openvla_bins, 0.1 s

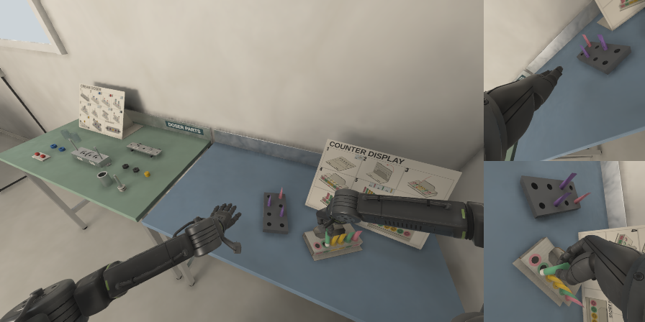R 290 239 636, 31 87 39, -22 -33 92, 3, tips 13 31 104, 19 47 105, 6 46 105, -8 35 47, -18 35 42. L -51 231 620, 2 70 71, -22 70 -68, 25, tips 46 -87 62, 23 -121 81, 4 -129 86, -15 -122 82, -33 -103 71. Base. Camera 691, 0 -76 -65

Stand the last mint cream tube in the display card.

128 128 130 129 127 128 0 128 128 128 128 128 128 128 128 128 128 128 128 128 128 128 128 128 128 128 128 128 78 128 128 128 128 128 128 128 128 128 128 128 128 128 128 128 128 128 128
